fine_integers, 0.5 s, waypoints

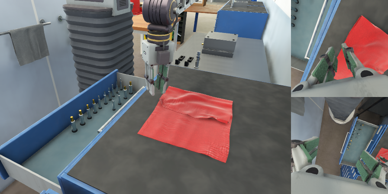R 423 76 626, 0 0 -100, 0 100 0, 112. L 556 607 262, 0 0 -100, -72 70 0, 24. Camera 1079 810 565, -77 -35 -52, -42 91 1
42266,7553,62637,12,-31404,34,11191,55612,60733,26202,-12235,28919,-72,2380

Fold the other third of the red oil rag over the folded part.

42388,7578,62558,9,-31406,16,11194,56655,60996,26222,-13126,28244,442,2311
